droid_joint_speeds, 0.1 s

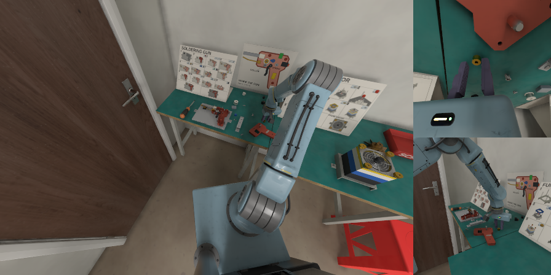R joints 38 52 13 91 -28 46 -28, 557 -281 26, 0 0 -100, 2 100 0, 25. Torso joints 511. Head -9 55. Camera 12 174 688, 57 -9 -82, -15 -99 0

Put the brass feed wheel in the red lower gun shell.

[0.00, -0.01, 0.00, 0.01, 0.00, -0.01, 0.01, 0.65, 0.000, 0.00, 0.00]
